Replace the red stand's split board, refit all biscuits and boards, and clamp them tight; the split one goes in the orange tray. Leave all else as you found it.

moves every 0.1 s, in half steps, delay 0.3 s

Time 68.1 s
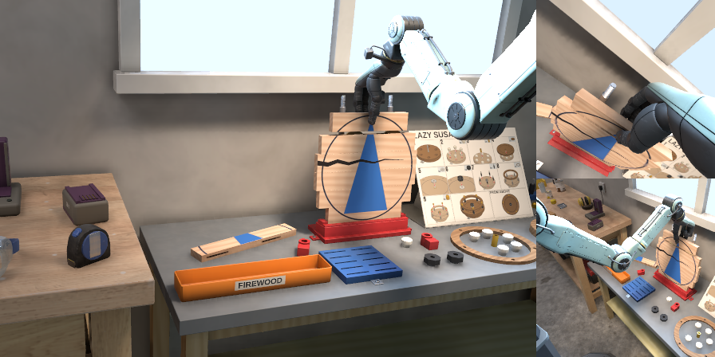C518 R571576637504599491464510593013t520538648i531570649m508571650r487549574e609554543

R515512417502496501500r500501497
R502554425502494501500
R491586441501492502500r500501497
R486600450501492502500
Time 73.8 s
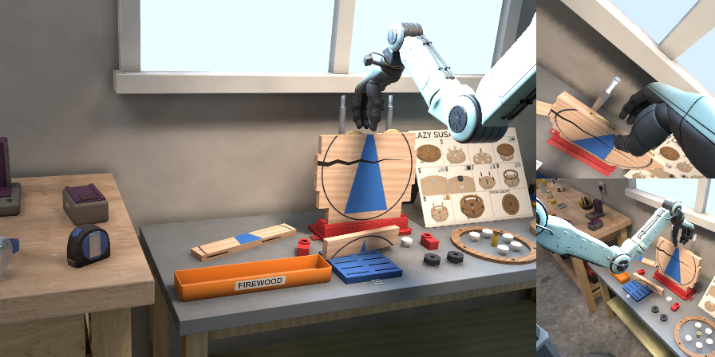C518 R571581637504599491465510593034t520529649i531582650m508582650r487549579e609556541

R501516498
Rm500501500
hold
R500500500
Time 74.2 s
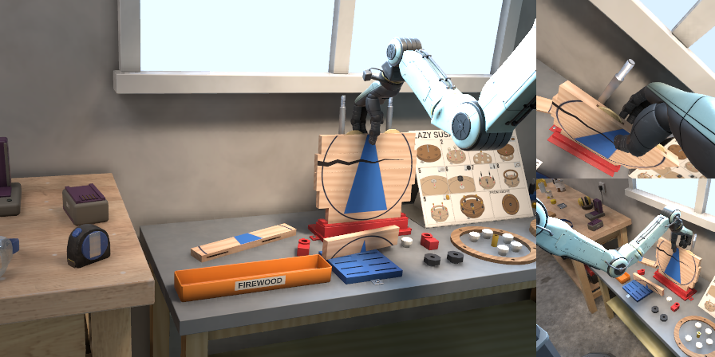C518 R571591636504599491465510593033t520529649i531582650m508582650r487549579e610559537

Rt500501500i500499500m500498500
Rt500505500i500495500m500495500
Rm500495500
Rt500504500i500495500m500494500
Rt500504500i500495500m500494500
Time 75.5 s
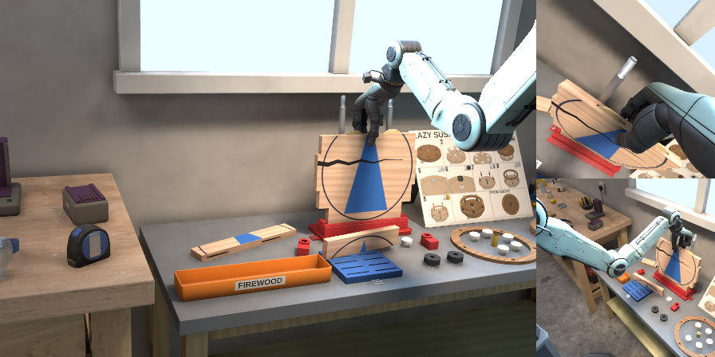C518 R571592636504600491465510593017t519535649i531570650m508571650r487549579e610559537

R499474502i498487495m499485493r500500497
R500450500r500500497
R508446480r500501497
R517458451
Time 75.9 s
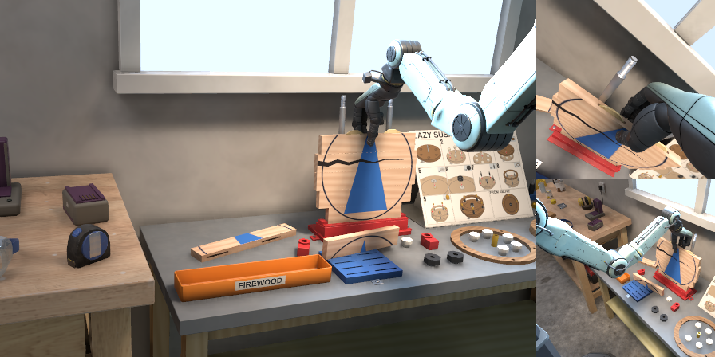C518 R571591635505599491465510593013t520539648i531571650m509571650r487549575e610559537

R521486425499498502500m498485493r500501497
R519516412499494502500
R510550413502488501500r500501497
R499572420502484501500
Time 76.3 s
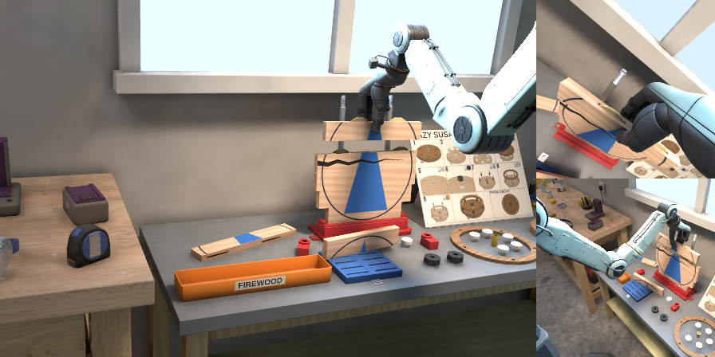C518 R574582629504600492465509593013t520538648i531571650m509571650r487550571e611560536

R494582425501484502500
R493580427501484502500
R494580425501484502500
R495580425501484502500
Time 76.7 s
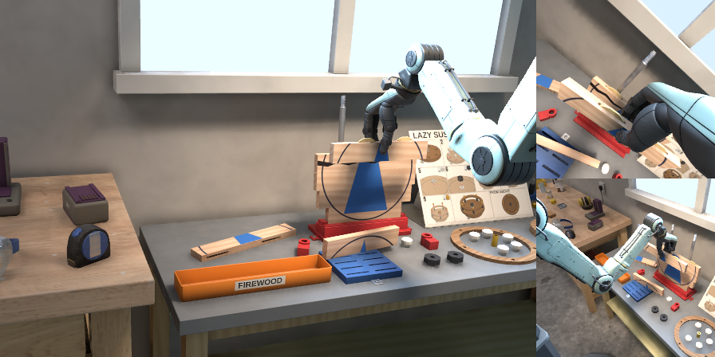C518 R575594610504600494456507590013t520538648i531571650m509570650r487551568e616571519

R494580425503484503500
R494580425503484503500
R493580427503484503500
R495580427503486503500
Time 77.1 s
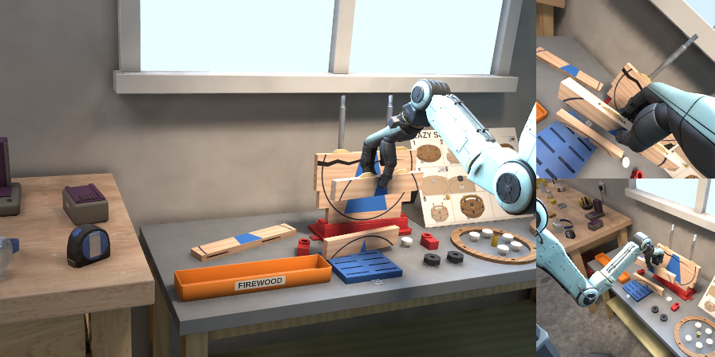C518 R574612594502600496445505584013t520538648i531571650m509570650r487551568e622578500

R494580429501486502500
R496578436501486502500
R496572457501490502500
R499562477502496501500
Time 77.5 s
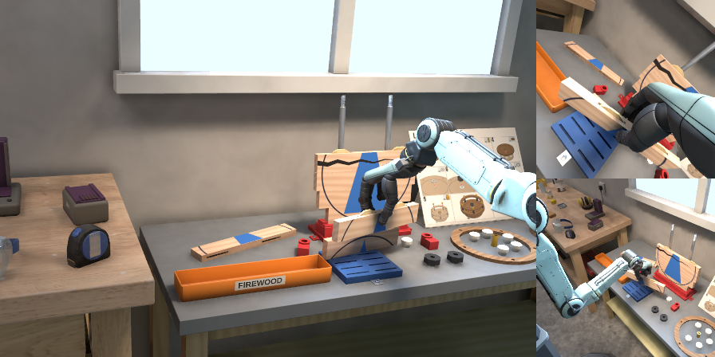C518 R572630578501600499436501577013t520538648i531571650m509570650r487551568e629581482

R499542489
R501522498
R500508500
hold
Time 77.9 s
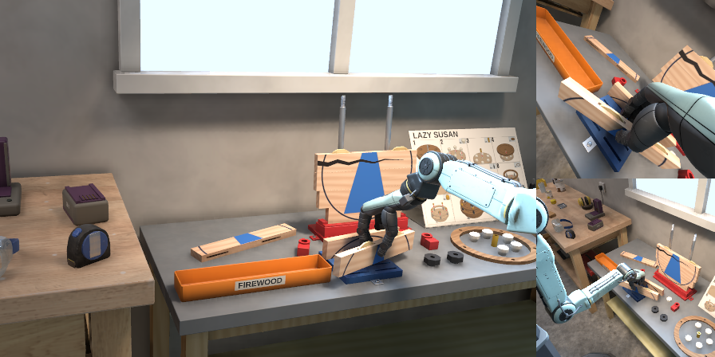C518 R572644570500600500431500573013t520538648i531571650m509570650r487551568e633581474

hold
hold
R500500500t501514496i499494498m499492497
Rt501500500i500499500m500499500
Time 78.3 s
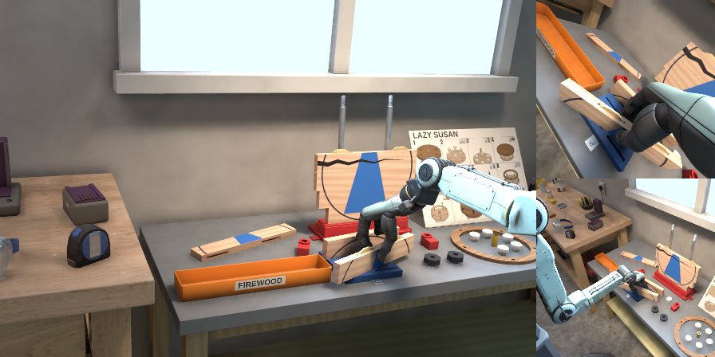C518 R571647569500600500431500573013t520538648i531571650m509570650r487551568e633581473

Rt500499500i500501500m500501500
hold
Rt500500499i500501500m500501500
R500498500i500501500m500501500
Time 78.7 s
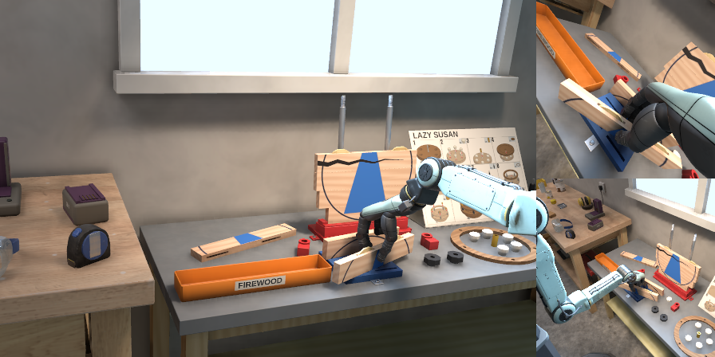C518 R571647569500600500431500573016t520537649i531571650m509571650r487551568e633581473

R500486500t500496500i500505500m500505500r500500501
R500470500t499492500i500509500m500511499r500498506
R500460500m500509499r500499506
R499454502t500497500m500505500r500499507
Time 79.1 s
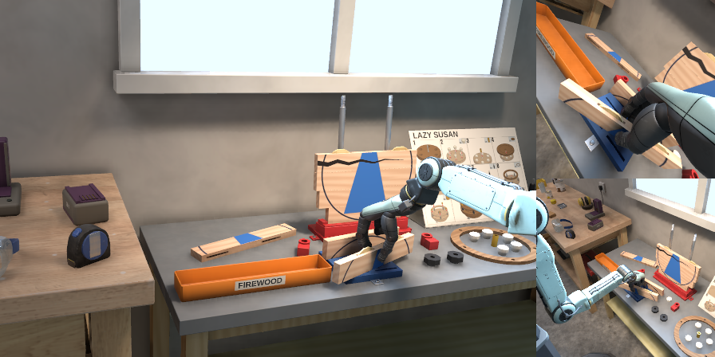C518 R571647569500600500431500573018t520536648i531573650m509573650r487551568e633581473

R501444509t500501500r500499506
R502436520502502501500r500499505
R502432540503508503500
R505430558503514503500
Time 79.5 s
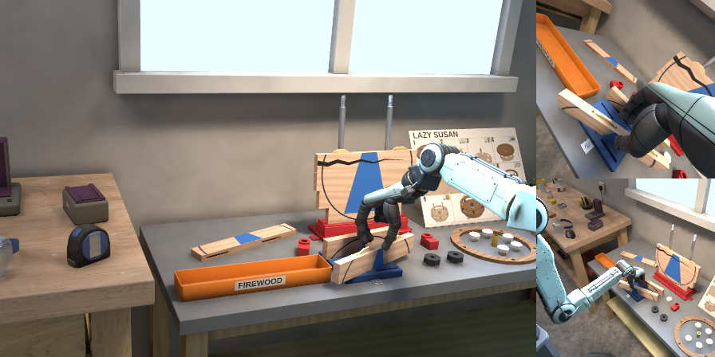C518 R572637570500600500431500573034t519529648i531582650m509583650r487549575e633581473

R507432567505516504500r500500501
R506432571508514502500
R506434571506514502500
R508432571505516504500
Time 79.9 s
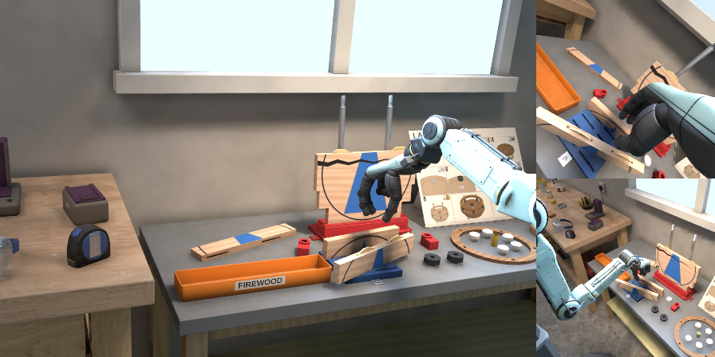C518 R572622580498600503437496578033t519530648i531582650m509583650r487548579e630581478

R506432571507516504500
R506434571506514502500
R502440576502514501500
R498446581498514499500
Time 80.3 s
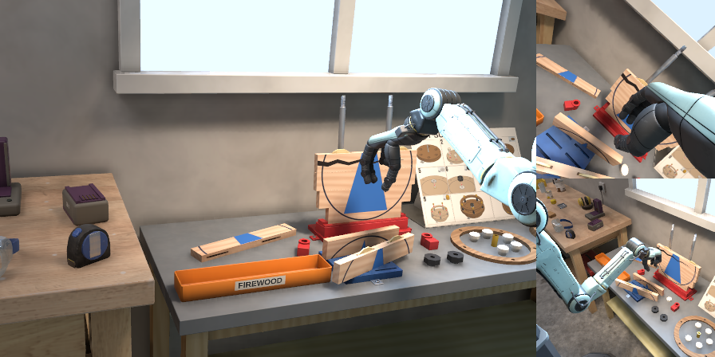C518 R574607596496600508447491584033t519530648i531582650m509583650r487548580e626580490

R496454589493514496500
R493462592487514494500
R490472589483512493500
R487482584481508492500
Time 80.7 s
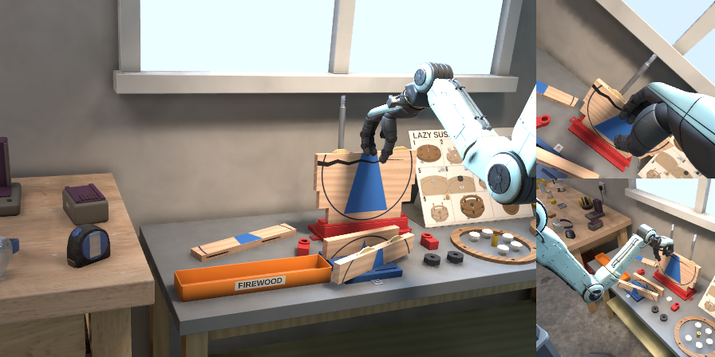C518 R574594613496600508456491589033t519530648i531582650m509583650r487548580e621576507

R488490565485506493500
R493494544489504495500
R496498520
hold
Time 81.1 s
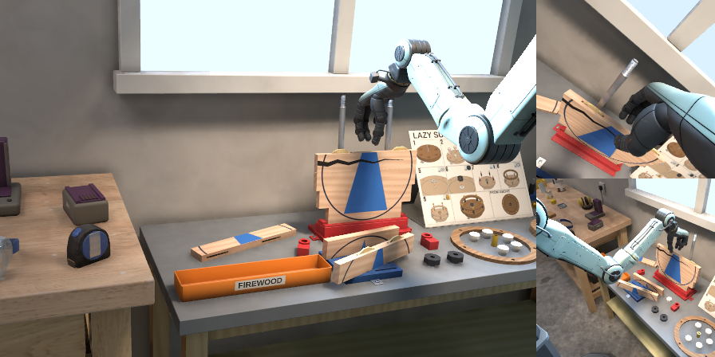C518 R572589632502600495463506593033t519530648i531582650m509583650r487548580e613564531

R501500498500500500500
R500500500
hold
R500504500
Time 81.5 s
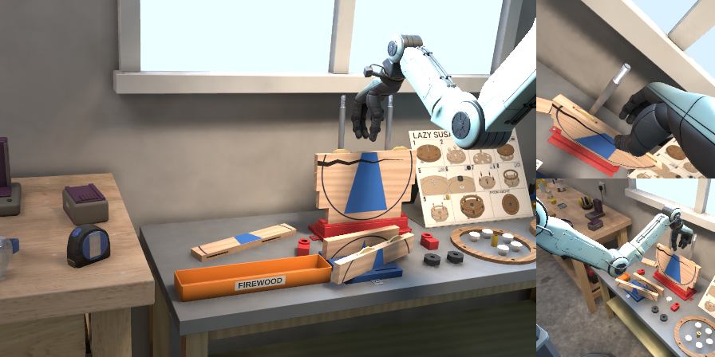C518 R571588636504599491464510593033t519530648i531582650m509583650r487548580e610558538

R501520498
R501538496
R501546496
R501544496
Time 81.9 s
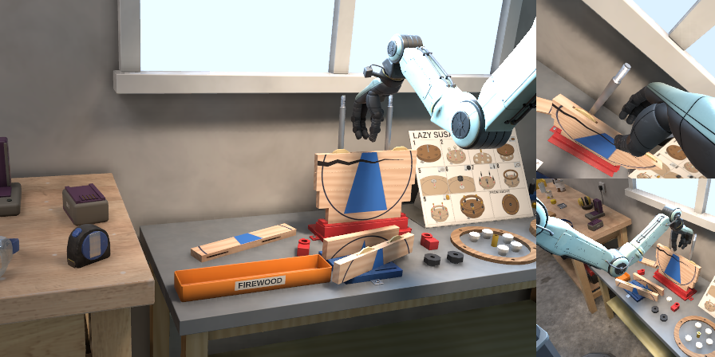C518 R571589636504599491464510593033t519530648i531582650m509583650r487548580e610558538

R501538496
R501530496
R501518496
hold
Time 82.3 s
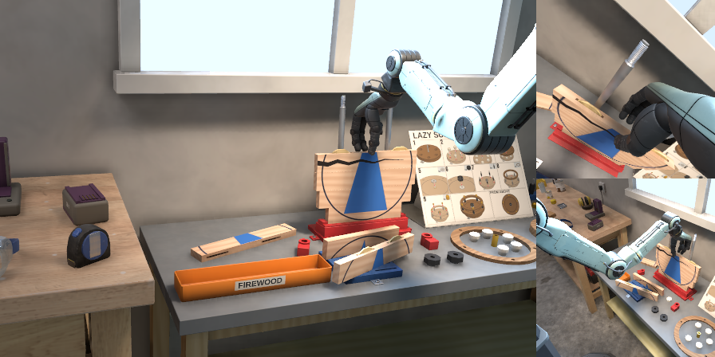C518 R572599635504599490464511593033t519530648i531582650m509583650r487548580e611560536

R500500500
hold
Ri500498500m500498500
Rt500504500i500495500m500495500
Ri500495500m500495500
Ri500495500m500495500
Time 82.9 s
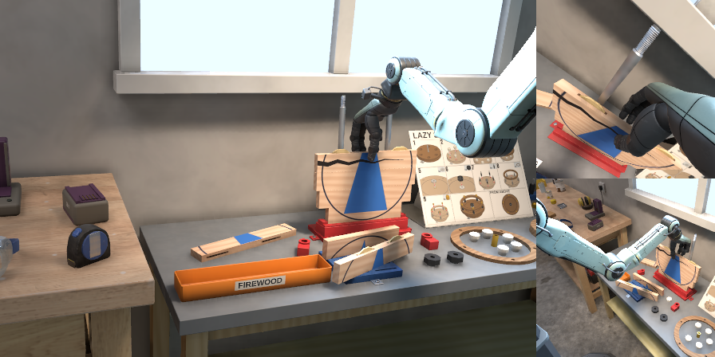C518 R572602635504599491464510593033t519530648i531582650m509582650r487548580e612561534

Rt500503500i500495500m500495500
Rt500503500i500495500m500495500
Rt500503500i500494500m500495500
Rt500504500i500494500m500495500
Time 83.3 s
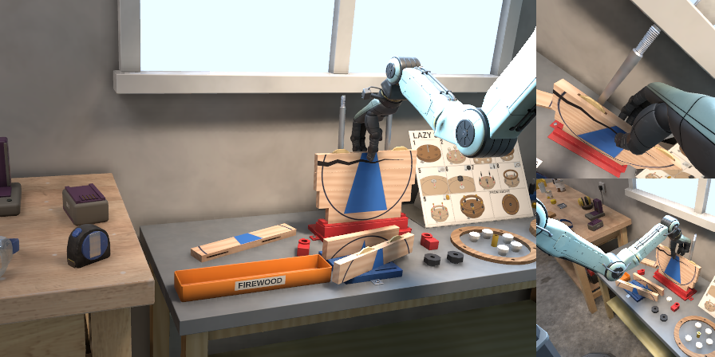C518 R572602635504599491464510593023t520534648i531576650m509576650r487548580e612561534

Rt500499500i500499500m500498500
Rt501509498i499496498m499496498r500500499
Rt502520494i498491496m499492496r500500496
Rt503528490i497487495m499488494
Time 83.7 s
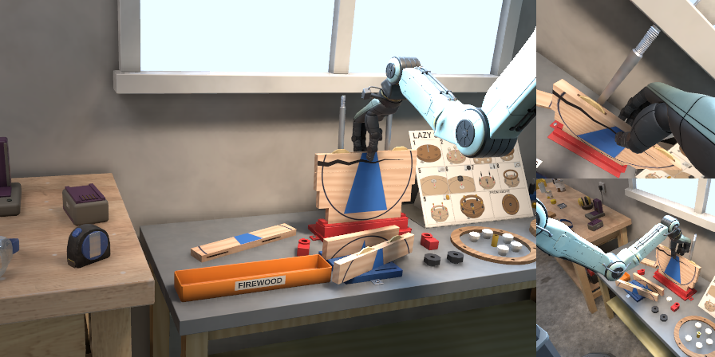C518 R572602635504599491464510593016t520535649i531571651m509571650r487548580e612561534

R500496500r500500496
R499476502t503527491i498486495m499487494r500500497
R499452502t503526491i498485495r500500497
R507446483r500500497
R515456458r500501497
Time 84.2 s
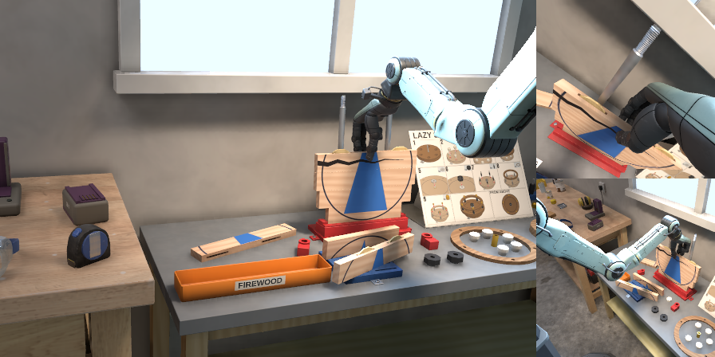C518 R572602635504599490464510593013t520538648i530570650m508570650r487548576e612561534

R512472433
R500486416r500501497
R472498414500500500500
R442506422
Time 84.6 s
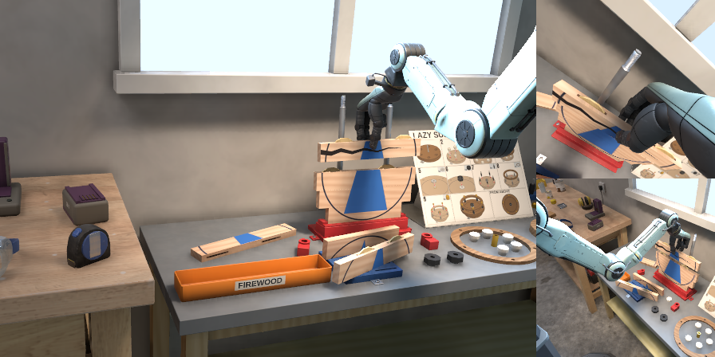C518 R573593632504600491464510593013t520538648i531570650m508570650r487548572e612562533

R427510425500500500500r500502498
R423512429502500501500
R427512430
R428510428501500502500
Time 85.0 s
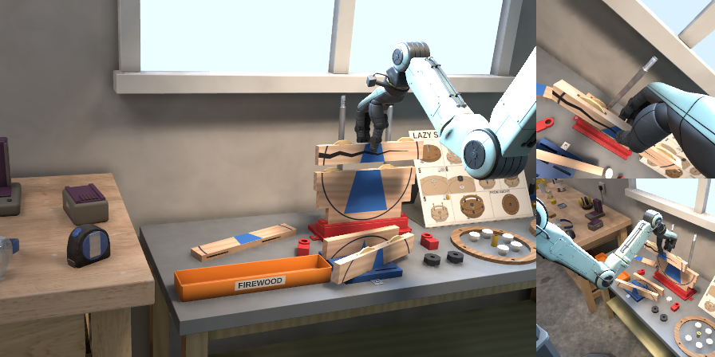C518 R568591613503600492465509593013t520538648i531570650m508570650r487550569e612569521

R428508428
R428510428502498501500
R427510430
R427510430501500502500
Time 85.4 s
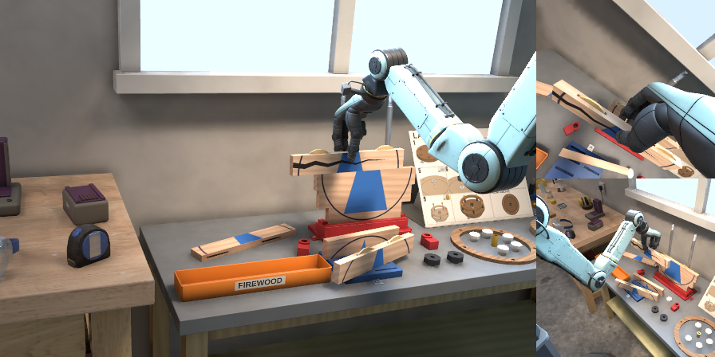C518 R553594599503600493465507593013t520538648i531570650m508570650r487552567e608573511

R427508430501500502500
R427508430502500501500
R427508430502500501500
R427510430501500502500
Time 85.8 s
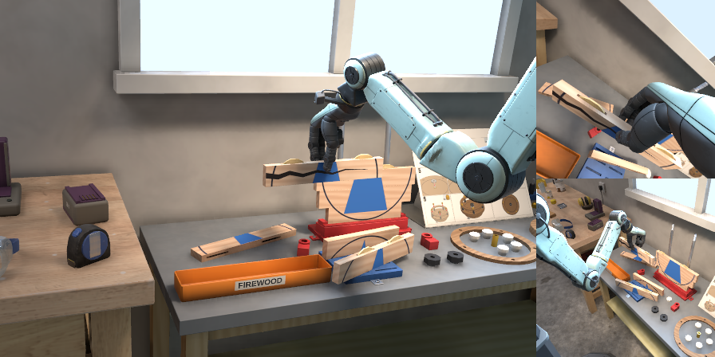C518 R537596583502600495464505593013t520538648i531570650m508570650r487552567e605574503

R427510430503500503500
R429510430
R431508431501498502500
R436508437
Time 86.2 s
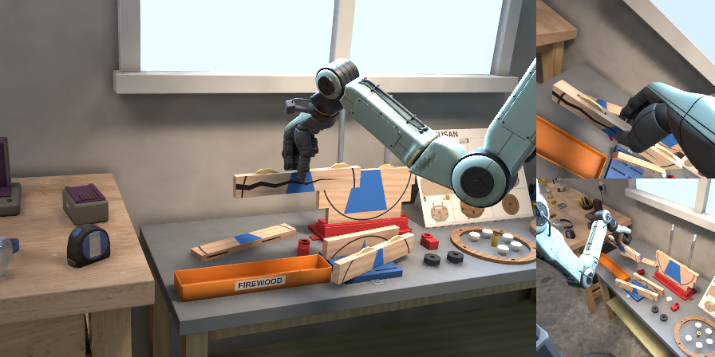C518 R521598568502600497465503594013t520538648i531570650m508570650r487552567e600574498

R450506451502500501500
R466504467
R484500485
hold
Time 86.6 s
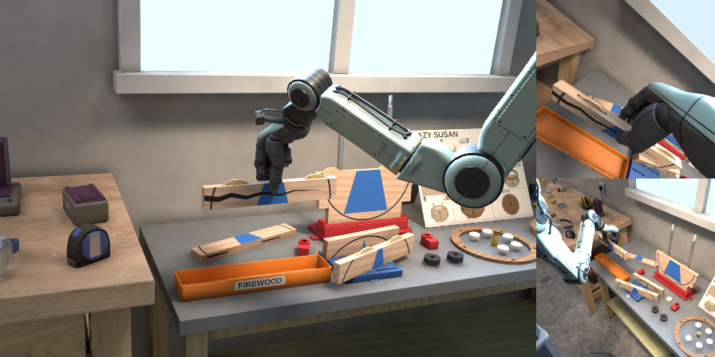C518 R503601551500600500464500593013t520538648i531570650m508570650r487552567e593572493

R502498501
hold
hold
R500504500e500506500
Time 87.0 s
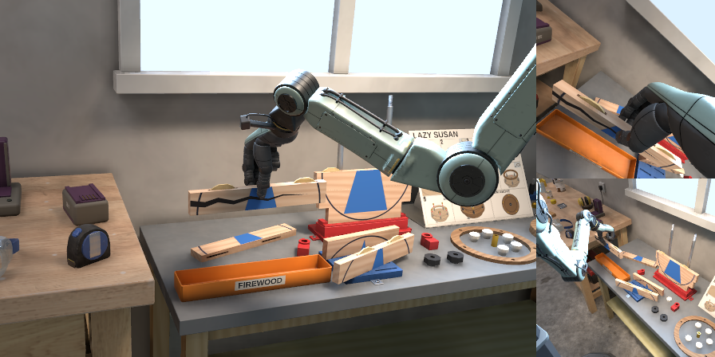C518 R498602546500600500464500593013t520538648i531570650m508570650r487552567e590571492

R500516500e500518500
R500530500e500532500
R500540500e502540501
R500550500e502542499
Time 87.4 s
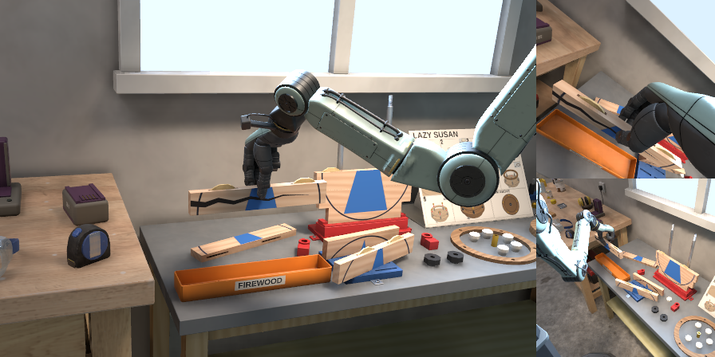C518 R498602546500600500464500593013t520538648i531570650m508570650r487552567e590572492

R500546500e502542499
R500540500e502542501
R500538500e500542500
R500538500e500542500
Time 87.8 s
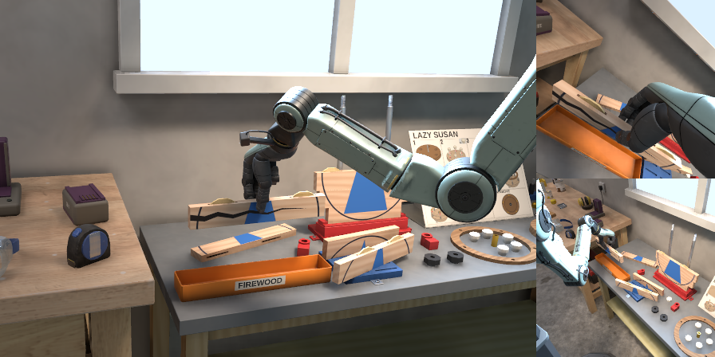C518 R498611546500600500464500593013t520538648i531570650m508570650r487552567e591580492

R500538500e500542500
R500540500e500542500
R502540501e500542500
R502540499e502542501
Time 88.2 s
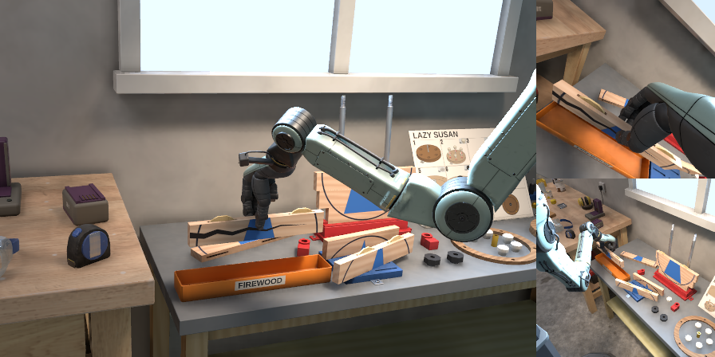C518 R498620546500600500464500593013t520538648i531570650m508570650r487552567e591589492

R501538498e500540500
R500532500e498538501
R500520500e496534501
R500506500
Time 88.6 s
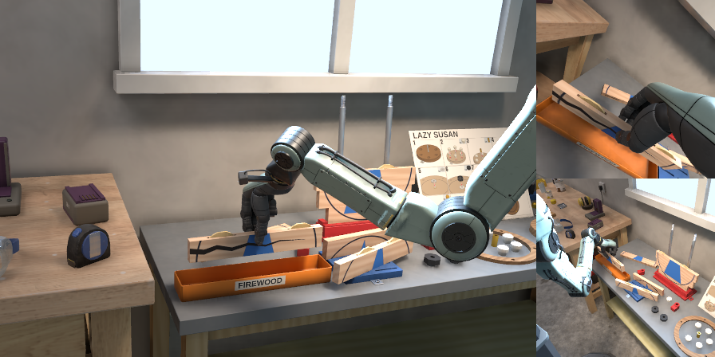C518 R498630546500600500464500593013t520538648i531570650m508570650r487552567e591599492

hold
hold
hold
hold
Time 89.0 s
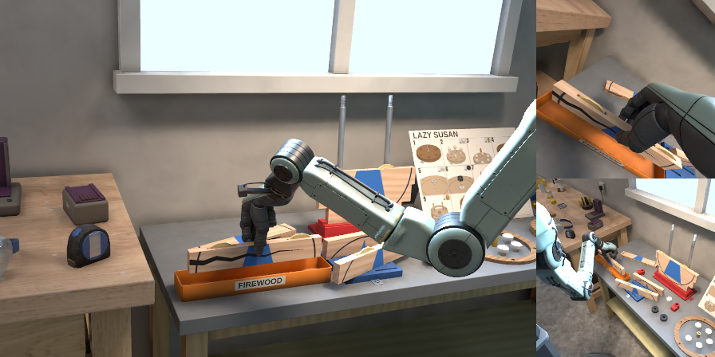C518 R498635546500600500464500593013t520538648i531570650m508570650r487552567e590605492

R502518501501500502500
R504534499
R504542499
R500542500
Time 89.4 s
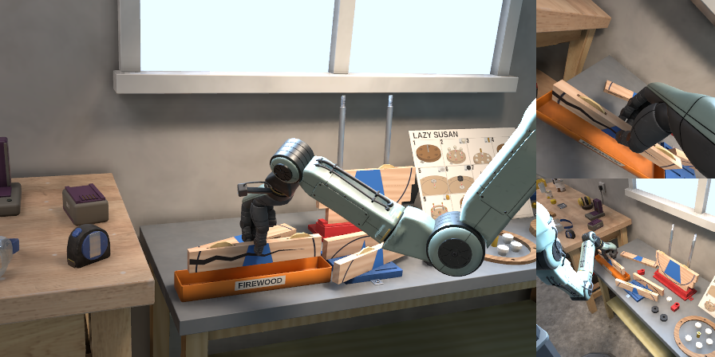C518 R498636546500600500464499593013t520538648i531570650m508570650r487552567e590605492

R500540500
R500532500
R500516500
hold
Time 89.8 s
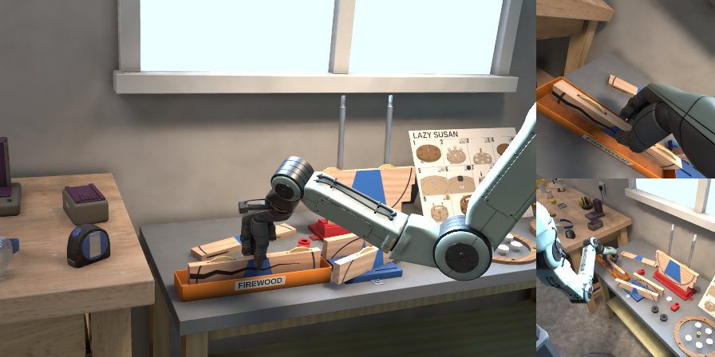C518 R499645546499600501464499593013t520538648i531570650m508570650r487552567e593606491

hold
R500502500500502500500t501520494i498489496m499491496
Rt500507498i499496499m500497499
Rt500499500i500501500m500501500
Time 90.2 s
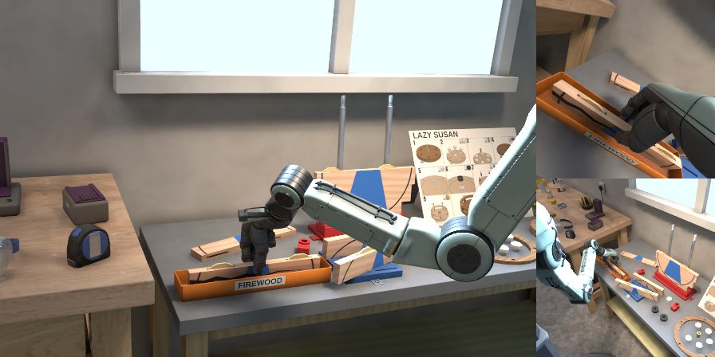C518 R499648546499600501464499593013t520538648i531570650m508570650r487552567e594607491

hold
Ri500501500m500501500
R502498501t501500500i500501500
R502478501t500497500i500503500m500503500
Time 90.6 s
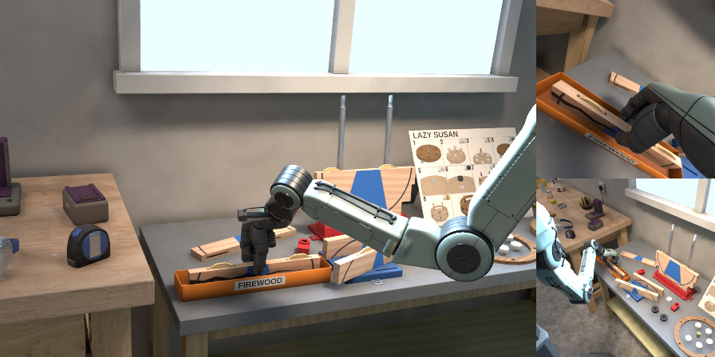C518 R499648546499600501465499594016t519536648i531571650m508572650r487552567e594607491

R500454500t500495499i500505499m500504499
R500448500t500496500i500503500
R500456500t500499500i500504500m500503500r500498505
R500474500t500502500i500502500r500499506
Rr500499506
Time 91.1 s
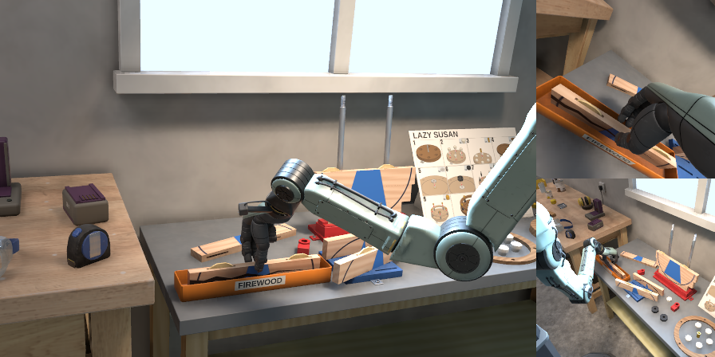C518 R499643546499600501465499594022t519533648i531574650m508575650r487552567e593606491

Rt500502500r500499507
hold
R499500504500498500500t500498501i500503500m500503500r500499504
R497494524498496499500t500494500i500506500m500507500
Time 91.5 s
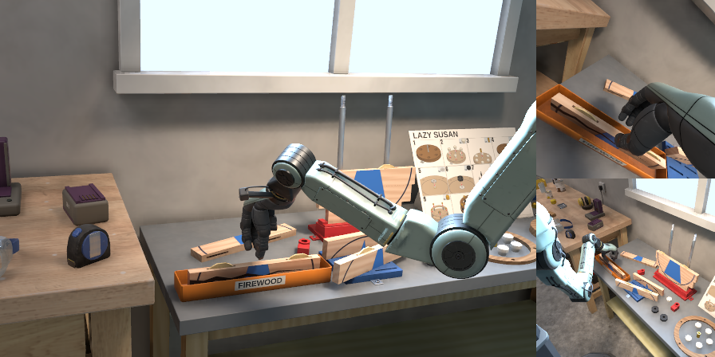C518 R499637546499600501465499594025t520533648i531578650m508578650r487550573e592606491

R494488546496492499500t500491500i500509500m500510500r500500501
R491486572495486496500t500489500i500510500m500511500r500500501
R489488593495484496500t500489500i500511500m500511500
R488490603495482496500t500489500i500511500m500510500
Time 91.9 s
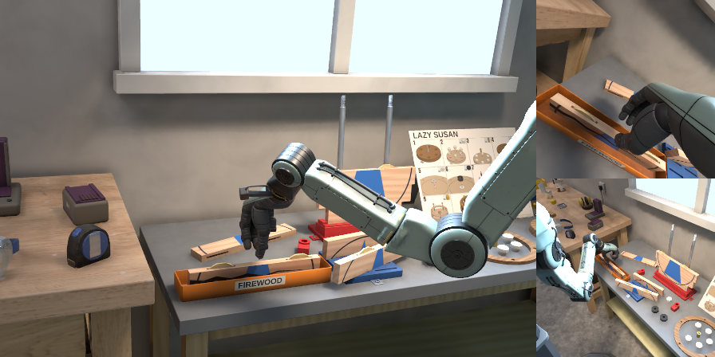C518 R499637547499600501464499593028t520533649i531580650m508579650r487549579e591605493

R487496605493482496500t500492500i500508500m500507500
R487504605492482498500
R488510603494482498500
R488516595495484496500
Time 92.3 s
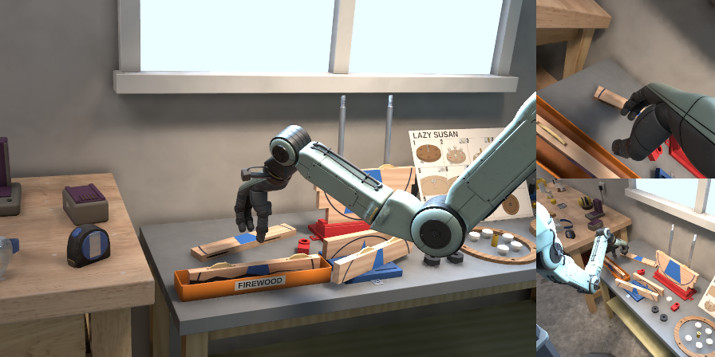C518 R496634567503600496453505588057t519518649i531594650m509595650r487549580e585600504

R488520586497486497500
R492518569498488499500
R494514548498492499500
R496508526500496500500
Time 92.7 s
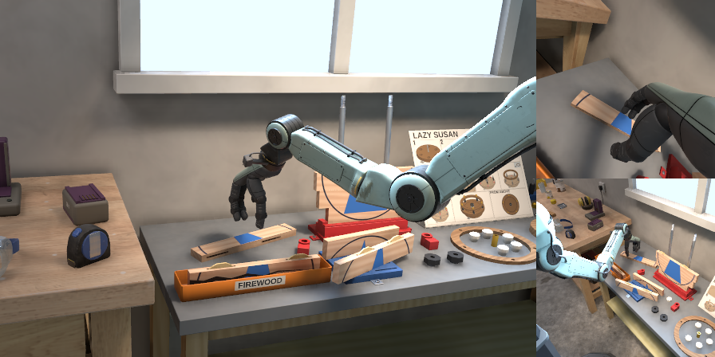C518 R494636589507599491442512580066t519514649i531599650m509598650r487549580e577589520

hold
R501502498
hold
R500502500
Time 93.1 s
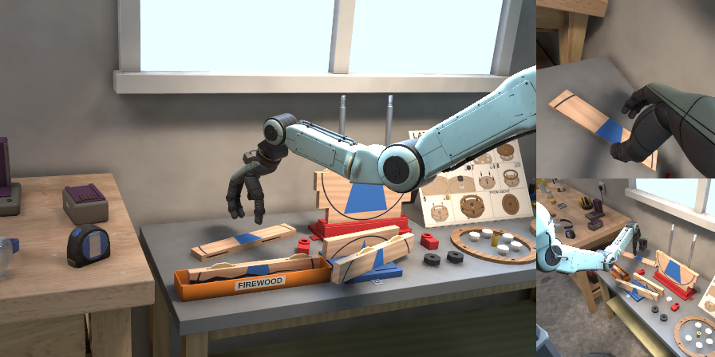C518 R492639600510599489437515576066t519514649i531599650m509598650r487549580e573579529

R498518499
R498540499
R499550498
R499550498
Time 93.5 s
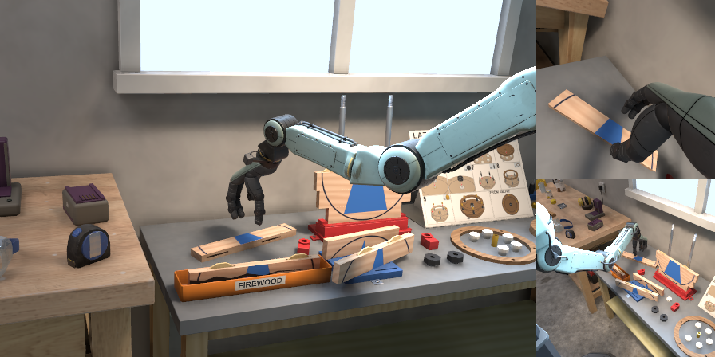C518 R492640601509599489437514576066t519514649i531599650m509598650r487549580e574580529

R499542498499500502500
R500534500
R499520502
R500506500
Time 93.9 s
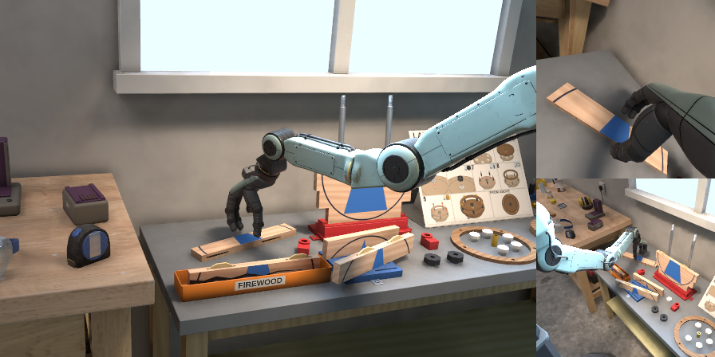C518 R492650600509599489437514576066t519514649i531599650m509598650r487549580e573579529

hold
hold
Rt500503500i500499500m500499500
Rt500506500i500495500m500495500
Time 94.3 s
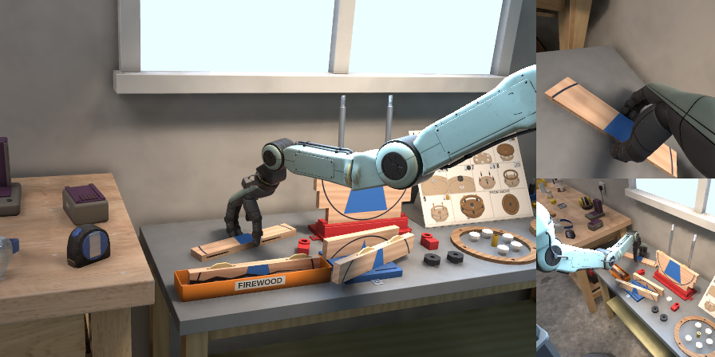C518 R492654600509599489437514576066t519514649i531598650m509598650r487549580e573578530

Rt500509500i500492500m500492500
Rt500510500i500490500m500490500
Rt500510500i500490500m500490500
Rt500501500i500497500m500497500
